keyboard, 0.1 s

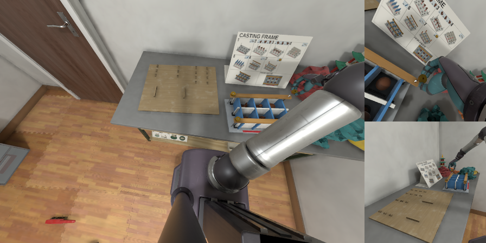R 628 526 449, 1 100 0, 4 0 100, 21, tips 15 29 124, 24 65 125, 6 64 125, -10 43 56, -22 42 51. Base. Camera 672, 0 90 44, 100 0 0

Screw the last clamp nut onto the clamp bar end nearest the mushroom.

> a1 x15
